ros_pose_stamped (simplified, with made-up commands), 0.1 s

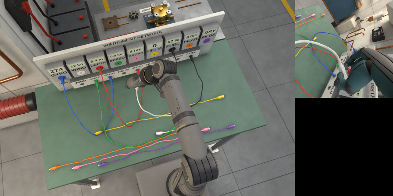R 468 84 299, 28 -9 -96, 16 99 -5, 4, tips 16 26 90, 15 47 91, 6 38 52. Base. Camera 71 149 1181, 35 -10 -93, -29 -96 -1
pose: {position: {x: 0.4676, y: 0.0841, z: 0.2993}, orientation: {x: 0.076, y: 0.986, z: -0.035, w: 0.144}}
gripper: {position: 0.0036}
thumb: {thumb_x: 0.0162, thumb_y: 0.0262, thumb_z: 0.0902}
index: {index_x: 0.0154, index_y: 0.0469, index_z: 0.0915}
middle: {middle_x: 0.0056, middle_y: 0.0380, middle_z: 0.0523}
base: {forward: 0.0000, left: 0.0000, turn_left: 0.000}

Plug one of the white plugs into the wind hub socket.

pose: {position: {x: 0.4678, y: 0.0823, z: 0.2992}, orientation: {x: 0.077, y: 0.986, z: -0.035, w: 0.144}}
gripper: {position: 0.0000}
thumb: {thumb_x: 0.0163, thumb_y: 0.0333, thumb_z: 0.0873}
index: {index_x: 0.0166, index_y: 0.0404, index_z: 0.0877}
middle: {middle_x: 0.0056, middle_y: 0.0380, middle_z: 0.0522}
base: {forward: 0.0000, left: -0.0001, turn_left: 0.000}
